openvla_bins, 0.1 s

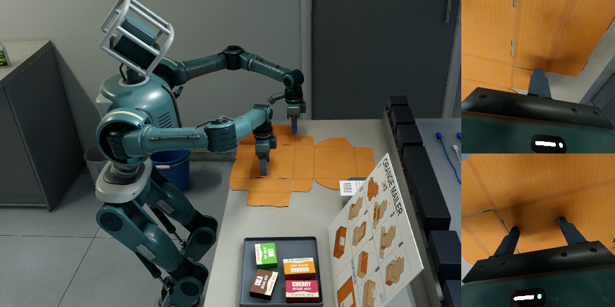R 123 42 1772, 10 84 53, 16 -54 83, 80. L 247 -93 1923, 8 86 50, 16 -50 85, 0. Base. Camera 1001, -9 -84 -53

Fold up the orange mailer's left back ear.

128 128 128 128 128 128 186 134 129 132 129 127 129 1 128 128 128
